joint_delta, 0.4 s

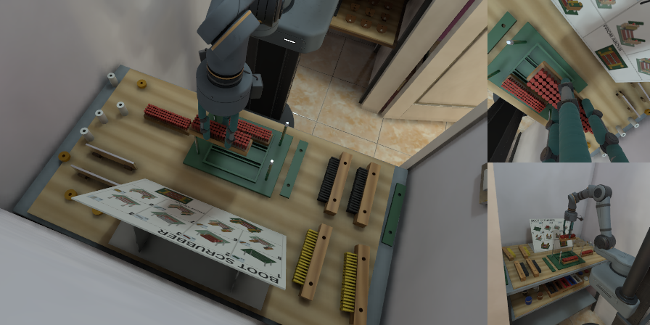R joints -7 -1 14 100 -24 74 -101, 563 54 206, 6 -4 -100, 100 -1 6, 46. Torso joints 757. Base. Camera 887 205 838, -40 -11 -91, -37 93 5

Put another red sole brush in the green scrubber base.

R463499526626544295624490 B500500500
